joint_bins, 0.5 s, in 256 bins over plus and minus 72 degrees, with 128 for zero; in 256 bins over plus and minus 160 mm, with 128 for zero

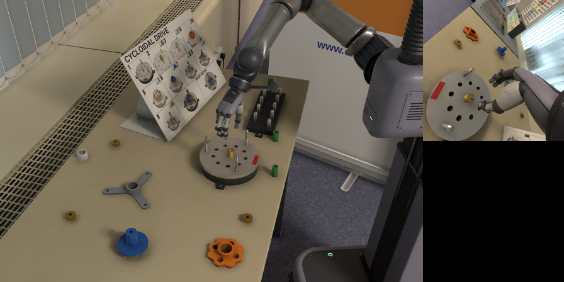R joints 126 38 51 108 104 33 -165, 501 -23 134, 0 0 -100, 68 73 0, 44, tips 13 11 104, 20 67 105, 6 68 105, -8 34 55. Torso joints 755. Base. Camera 620 1018 903, -5 -79 -61, -100 7 0

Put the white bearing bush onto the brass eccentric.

128 128 128 129 128 128 128 137 128 128 128 128 128 128 128 128 128 128 128 128 128 204 150 143
